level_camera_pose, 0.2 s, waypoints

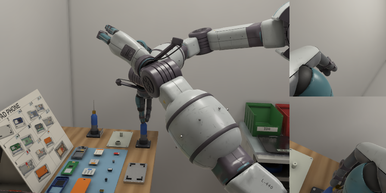R 3 500 1448, 0 100 0, 27 0 96, 5, tips 21 45 153, 34 70 155, 8 71 155. L -51 115 1068, -1 0 100, 90 43 1, 119, tips 21 14 152, 30 -130 154, 6 -130 154. Base. Camera 630, 0 27 96, 100 -2 0
R501625612500600500527500596005t500500500i500500500m500500500 L487529517499500600590543501119t500500500i500500500m500500500 B500500500

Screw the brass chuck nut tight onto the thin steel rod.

R501625612500600500526500596008t500498500i499501500m500501499 B499499500
